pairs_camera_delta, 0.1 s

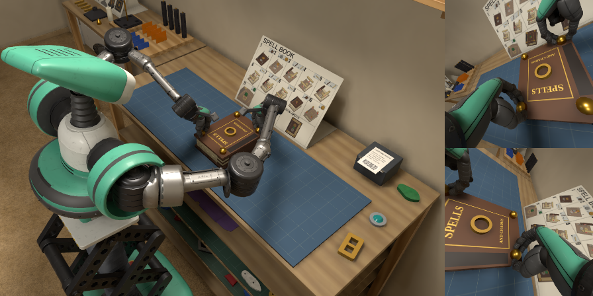R 139 -72 1502, 3 72 70, -21 -68 70, 19, tips 14 30 123, 23 64 125, 6 63 124, -10 40 63, -21 39 57. L -75 -62 1488, -3 71 71, -39 64 -66, 19, tips 17 -30 124, 23 -63 125, 6 -65 125, -10 -40 63, -21 -39 57. Base. Camera 1081, 0 -72 -70

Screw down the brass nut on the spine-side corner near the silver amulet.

R: position x=-2 y=-1 z=+1 rotation rx=+0.0 ry=+15.9 rz=+15.5 grip=-15 thumb thumb_x=+3 thumb_y=+9 thumb_z=-2 index index_x=-1 index_y=-4 index_z=-1 middle middle_x=+0 middle_y=-3 middle_z=-1 ring ring_x=+0 ring_y=+0 ring_z=-2 little little_x=+0 little_y=+1 little_z=-2 | L: position x=+0 y=-1 z=+0 rotation rx=-0.3 ry=+16.1 rz=+15.5 grip=-15 thumb thumb_x=-1 thumb_y=-9 thumb_z=-3 index index_x=-1 index_y=+4 index_z=-1 middle middle_x=+0 middle_y=+6 middle_z=-2 ring ring_x=+0 ring_y=+0 ring_z=-2 little little_x=+0 little_y=-1 little_z=-2 | base forward=+0 left=+0 turn_left=+0.0
